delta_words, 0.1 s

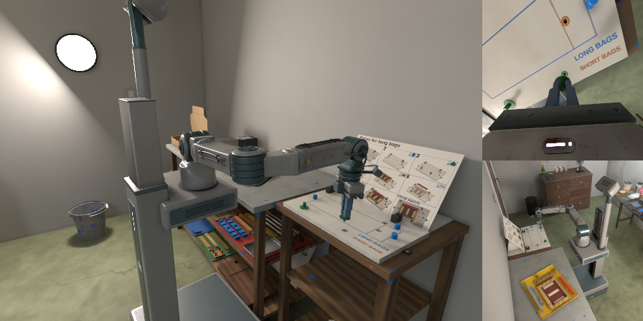R 351 437 819, 0 100 0, 8 0 -100, 12. Base. Camera 522, 0 29 96, 100 1 0

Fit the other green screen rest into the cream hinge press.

R right 1 down 7 near 5 tipaway 0 close 12 B500500500
